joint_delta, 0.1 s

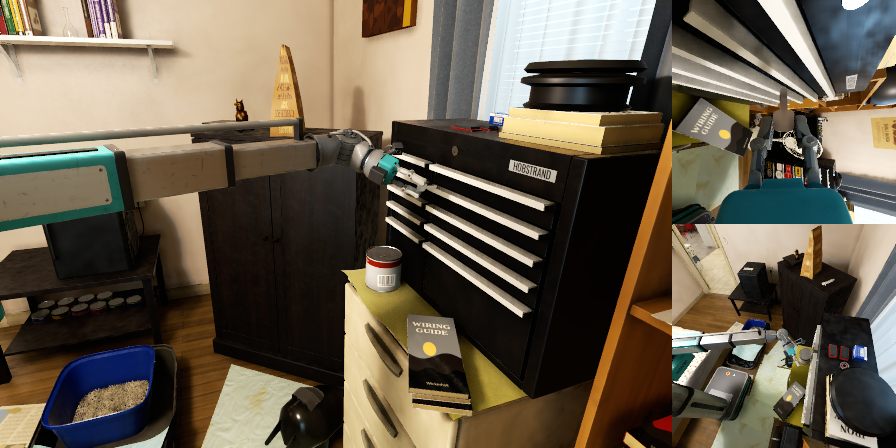R joints 71 157 177 -66 -67 8, 177 -896 363, -68 -64 -37, -46 -2 89, 22. Torso joints 785. Camera -549 -442 583, 88 -32 -35, -34 -94 0

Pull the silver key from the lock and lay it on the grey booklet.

R515492492587518514490
